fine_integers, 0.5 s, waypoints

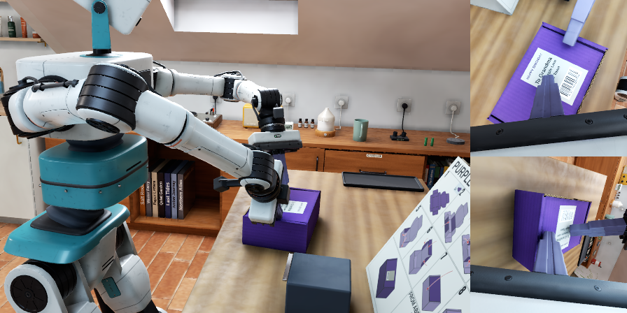R 496 -12 925, 5 77 -63, 3 63 78, 0. L 499 88 929, 27 -44 -85, -85 -52 -1, 0. Base. Camera 636 -1014 1350, -22 93 -28, 97 24 2
49621,-1164,92505,762,28056,13355,0,49898,8838,92853,24400,-13697,6872,0,0,0,0

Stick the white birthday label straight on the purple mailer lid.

49607,-1172,91421,859,28222,13126,26,46328,7703,92274,24530,-13711,6649,0,16,-2,-1
